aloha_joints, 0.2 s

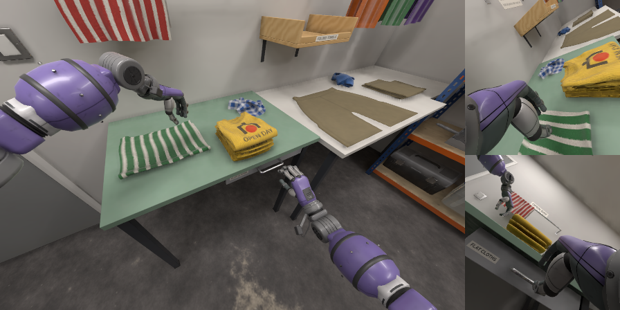R joints 36 34 -29 74 20 40 14, 568 -200 745, 84 38 -39, 35 16 92, 33, tips 15 23 124, 21 71 125, 4 71 125, -13 72 121. L joints 110 42 -71 77 73 -58 9, 683 191 947, 8 -4 -100, -90 42 -9, 29, tips 15 -25 124, 21 -69 125, 4 -69 125, -12 -69 122. Torso joints 367. Base. Head 0 45. Camera 186 0 1249, 71 0 -71, 0 -100 0
[1.915, 0.740, -1.234, 1.343, 1.278, -1.009, 0.153, 0.30, 0.015, -0.025, 0.124, 0.021, -0.069, 0.125, 0.004, -0.069, 0.125, -0.012, -0.069, 0.122, 0.625, 0.589, -0.505, 1.293, 0.356, 0.692, 0.239, 0.35, 0.015, 0.023, 0.124, 0.021, 0.071, 0.125, 0.004, 0.071, 0.125, -0.013, 0.072, 0.121, 0.367, 0.000, 0.000, 0.000, -0.001, 0.784]

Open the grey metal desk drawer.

[1.915, 0.740, -1.234, 1.343, 1.278, -1.009, 0.153, 0.30, 0.015, -0.025, 0.124, 0.021, -0.069, 0.126, 0.004, -0.069, 0.125, -0.012, -0.069, 0.122, 0.641, 0.476, -0.472, 1.209, 0.352, 0.739, 0.156, 0.21, 0.016, 0.029, 0.123, 0.021, 0.067, 0.125, 0.004, 0.070, 0.125, -0.013, 0.070, 0.121, 0.367, 0.000, 0.000, 0.000, -0.002, 0.783]
